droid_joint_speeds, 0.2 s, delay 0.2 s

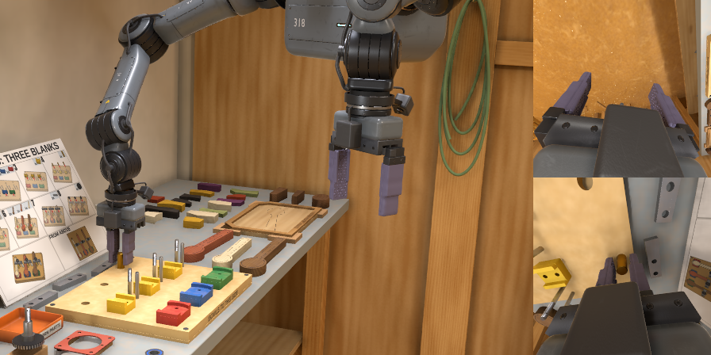R joints 52 53 -100 91 -48 -22 87, 362 -323 907, 0 0 -100, 57 -82 0, 25. L joints -35 111 16 133 -63 -1 142, 317 378 1194, 0 0 -100, 0 -100 0, 94. Torso joints 757. Base. Camera 1069 1159 1456, -58 -78 -22, -81 59 4

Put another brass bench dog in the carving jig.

[0.11, 0.20, 0.09, 0.33, -0.23, -0.05, 0.14, 0.68, 0.00, 0.00, 0.00, 0.00, 0.00, 0.00, 0.00, 0.00, 0.000, 0.000, 0.000, 0.00]
